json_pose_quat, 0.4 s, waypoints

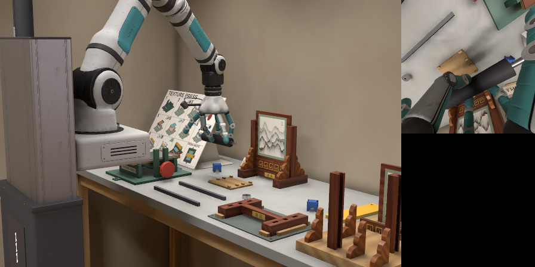R 569 187 152, 1 0 -100, 100 6 1, 48, tips 0 -5 145, 111 -36 130, 26 38 148, -25 38 148, -111 -37 129. Base. Camera -514 -1349 494, 55 82 -17, 83 -56 0
{"arm": {"position": [0.569, 0.187, 0.152], "rotation": [0.005, 0.685, 0.729, 0.005], "gripper": 0.048, "thumb": [0.000, -0.005, 0.145], "index": [0.111, -0.036, 0.130], "middle": [0.026, 0.038, 0.148], "ring": [-0.025, 0.038, 0.148], "little": [-0.111, -0.037, 0.129]}, "base": [0.000, 0.000, 0.000]}

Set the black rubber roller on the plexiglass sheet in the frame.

{"arm": {"position": [0.482, 0.305, 0.191], "rotation": [0.014, 0.685, 0.729, 0.010], "gripper": 0.033, "thumb": [0.000, 0.009, 0.135], "index": [0.111, -0.036, 0.129], "middle": [0.020, 0.026, 0.145], "ring": [-0.020, 0.026, 0.146], "little": [-0.111, -0.036, 0.130]}}
